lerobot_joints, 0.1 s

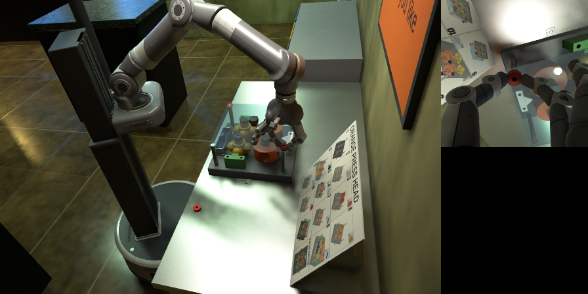R joints 19 47 -37 73 3 85 143, 559 -418 170, -3 3 -100, -72 69 4, 19, tips 0 -23 175, 30 95 176, 0 20 176, -30 95 176. Torso joints 730. Base. Camera 294 -1213 863, 5 77 -63, 97 -18 -14
{"j1.pos": 18.5, "j2.pos": 47.4, "j3.pos": -37.2, "j4.pos": 72.5, "j5.pos": 3.4, "j6.pos": 84.9, "j7.pos": 142.7, "grip.pos": 12, "thumb_x.pos": 0.0, "thumb_y.pos": -22.5, "thumb_z.pos": 175.1, "index_x.pos": 30.3, "index_y.pos": 95.1, "index_z.pos": 176.1, "middle_x.pos": 0.0, "middle_y.pos": 19.7, "middle_z.pos": 176.5, "ring_x.pos": -30.3, "ring_y.pos": 95.0, "ring_z.pos": 176.0, "t1.pos": 730.1, "forward.pos": 0.0, "left.pos": 0.0, "turn_left.pos": 0.0}

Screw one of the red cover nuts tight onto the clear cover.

{"j1.pos": 18.6, "j2.pos": 47.3, "j3.pos": -37.2, "j4.pos": 72.5, "j5.pos": 3.3, "j6.pos": 85.0, "j7.pos": 142.4, "grip.pos": 14, "thumb_x.pos": 0.0, "thumb_y.pos": -25.1, "thumb_z.pos": 175.2, "index_x.pos": 30.3, "index_y.pos": 94.9, "index_z.pos": 176.3, "middle_x.pos": 0.0, "middle_y.pos": 21.5, "middle_z.pos": 176.6, "ring_x.pos": -30.3, "ring_y.pos": 95.6, "ring_z.pos": 175.8, "t1.pos": 730.1, "forward.pos": 0.0, "left.pos": 0.0, "turn_left.pos": 0.0}
